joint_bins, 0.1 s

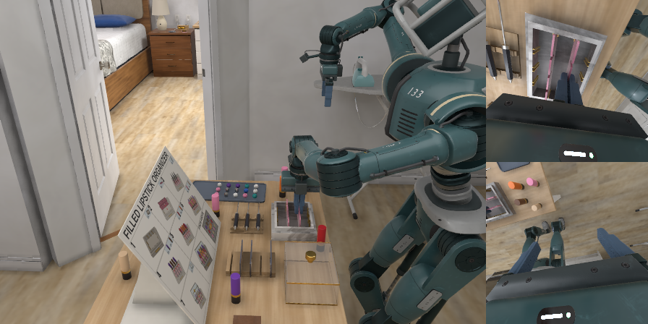R joints -6 124 24 130 -55 80 -134, 307 -281 305, 0 0 -100, 0 -100 0, 110. L joints 82 24 -101 104 -101 78 -6, 399 53 58, 0 0 -100, -100 -4 0, 2. Torso joints 425. Base. Camera 462 1108 736, 9 -89 -44, -100 -9 -1

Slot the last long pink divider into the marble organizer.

128 128 128 128 128 128 128 255 127 127 127 127 127 127 128 0 128 128 128 128
